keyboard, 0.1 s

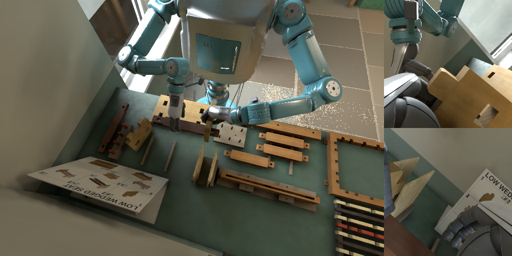R -83 665 355, 3 100 -7, -28 -6 -96, 54, tips 15 12 124, 21 81 126, 4 81 125. L 46 673 361, -28 96 8, 91 29 -29, 16, tips 16 -31 124, 21 -62 125, 4 -62 126. Base. Camera 860, -4 90 44, 100 5 0

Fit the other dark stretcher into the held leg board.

R> a13 r10 w3 i1 e3 x6 thumb 0 -3 0 L> x15
